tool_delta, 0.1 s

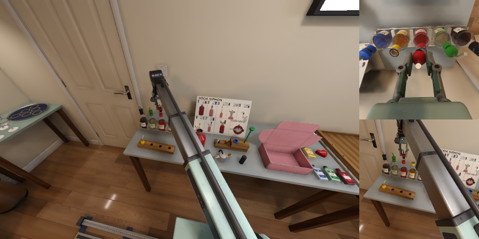R -141 500 715, 0 100 -1, -98 0 18, 28. Camera 756, 0 65 76, 100 0 0

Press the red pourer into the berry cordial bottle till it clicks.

R487508510500499500472
